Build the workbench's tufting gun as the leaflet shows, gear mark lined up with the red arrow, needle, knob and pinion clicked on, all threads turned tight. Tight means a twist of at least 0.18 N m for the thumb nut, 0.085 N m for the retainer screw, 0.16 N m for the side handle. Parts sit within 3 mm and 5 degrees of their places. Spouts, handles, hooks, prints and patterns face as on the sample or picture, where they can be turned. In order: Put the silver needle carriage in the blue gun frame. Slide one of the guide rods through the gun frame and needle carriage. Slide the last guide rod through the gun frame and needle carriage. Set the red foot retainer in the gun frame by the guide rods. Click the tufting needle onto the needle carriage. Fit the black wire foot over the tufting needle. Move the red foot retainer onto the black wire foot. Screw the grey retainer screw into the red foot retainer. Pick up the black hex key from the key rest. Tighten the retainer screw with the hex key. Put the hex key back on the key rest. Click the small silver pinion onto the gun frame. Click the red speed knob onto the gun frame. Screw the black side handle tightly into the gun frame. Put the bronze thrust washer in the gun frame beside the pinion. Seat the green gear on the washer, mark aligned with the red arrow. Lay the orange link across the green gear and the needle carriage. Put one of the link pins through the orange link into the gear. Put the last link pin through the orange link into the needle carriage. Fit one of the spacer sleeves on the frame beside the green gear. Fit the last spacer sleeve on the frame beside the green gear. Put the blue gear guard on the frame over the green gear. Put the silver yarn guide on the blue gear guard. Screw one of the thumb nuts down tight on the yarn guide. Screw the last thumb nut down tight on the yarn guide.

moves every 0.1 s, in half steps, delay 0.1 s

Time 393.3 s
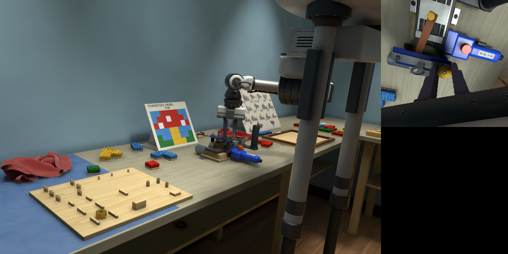C512 R546578570500600500597500475025e637523574

R500500500500502500500
hold
hold
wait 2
R500480500
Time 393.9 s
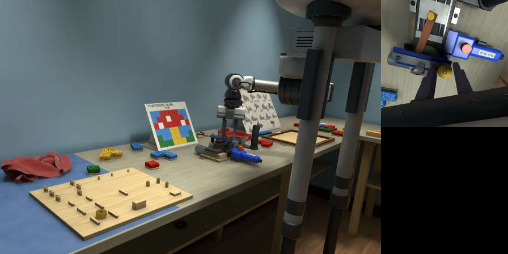C512 R546578570500600500597500474031e637523574

R500454500
R498428498
R495414495500498500500
R488422487500492500500
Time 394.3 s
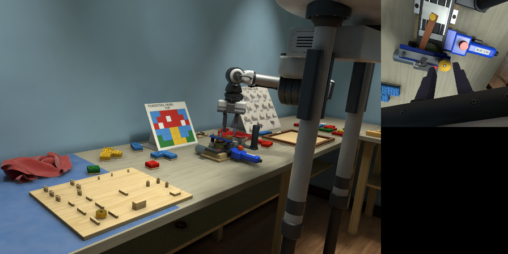C512 R546570570500600500596500474031e636519574

R478440477500486500509e470454514
R464466459500476500500e452464522
R451486444500468500500e434476531
R441502434498462500500
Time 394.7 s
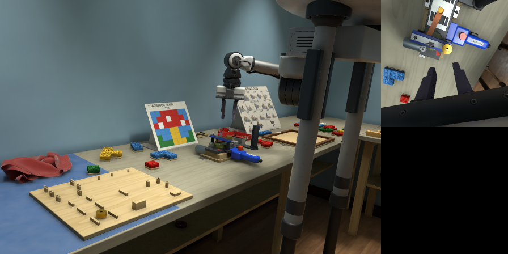C512 R542557566500600500599500483031e631510577

R436512429498460500500
R434514426500460500500
R436514427500460500500
R438514427500458500500
